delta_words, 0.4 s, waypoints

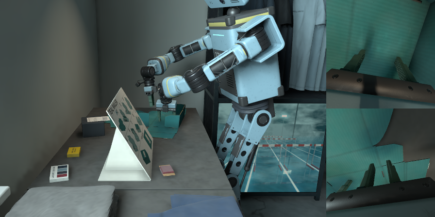R -68 474 1881, 12 99 -4, 21 2 98, 30. L 26 523 1706, 5 96 26, 98 0 -19, 76. Base. Camera 540, 0 26 97, 100 -1 0

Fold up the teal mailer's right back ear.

R right 5 down 13 away 15 tipaway 0 open 30 L right 1 down 15 near 1 tipaway 0 open 1 B500500500
